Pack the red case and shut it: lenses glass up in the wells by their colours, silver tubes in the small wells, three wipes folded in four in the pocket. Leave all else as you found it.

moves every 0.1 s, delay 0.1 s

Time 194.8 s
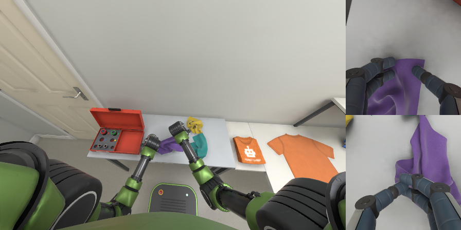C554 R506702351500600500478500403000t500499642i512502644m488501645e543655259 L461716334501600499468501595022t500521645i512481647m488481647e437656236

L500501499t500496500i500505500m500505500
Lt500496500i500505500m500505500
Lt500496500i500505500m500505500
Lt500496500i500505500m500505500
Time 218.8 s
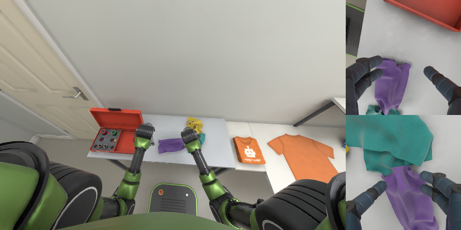C554 R523700340500600500489500401052t500465645i512534647m488534646e552657243 L457689340501600500479501598065t500542646i512459646m488459646e440657242

R521483498
R513491499
hold
hold
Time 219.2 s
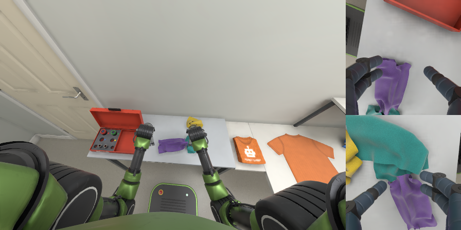C554 R530694340500600500486500401052t500465645i512534647m488534646e552657242 L457689340501600500479501598065t500542646i512459646m488459646e440657242

R500499499
hold
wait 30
R498497501500500501500t500496500i500504500m500504500 L498497499500497499500t500497500i500503500m500503500
R496495503500500502500t500492500i500508500m500508500 L495494499501494498500t500495500
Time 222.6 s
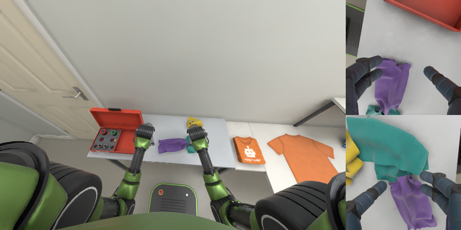C554 R530694340500600500486500401052t500465645i512534647m488534646e552657242 L457689340501600500479501598065t500542646i512459646m488459646e440657242

R494491507499500503500 L491491499501490497500t500497500
R492488509498500504500 L488489498502487497500t500494500i500505500m500505500
R490485511498499505500 L486486498502483496500t500501500i500501500m500501500
R489484512498499505500 L485484499502481495500
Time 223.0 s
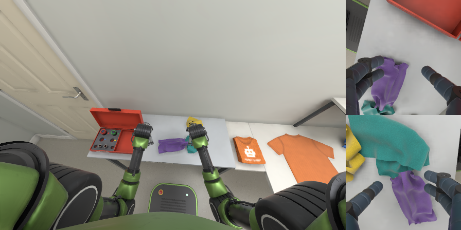C554 R527691343496600498486498401067t500457645i512541647m488541646e550657247 L454686340504600502467500594056t500536646i512463647m488463647e440657242

R489483513498499505500 L484483499502480495500
R489483514498500506500 L484483499502480495500t500501500
R489483514498500506500 L484484498502480495500
R489483513498500506500 L484483498502480495500
